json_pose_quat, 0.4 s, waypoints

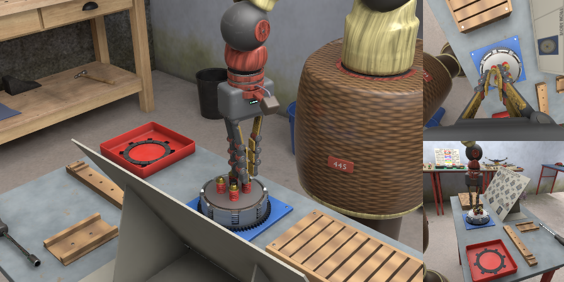R 458 -94 104, -1 0 -100, 90 -45 -1, 16. Camera 1154 331 620, -71 -51 -49, -57 82 -3
{"arm": {"position": [0.458, -0.094, 0.104], "rotation": [0.004, -0.850, -0.527, 0.001], "gripper": 0.016}}

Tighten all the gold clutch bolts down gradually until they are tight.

{"arm": {"position": [0.458, -0.094, 0.095], "rotation": [0.002, -0.823, -0.568, 0.003]}}
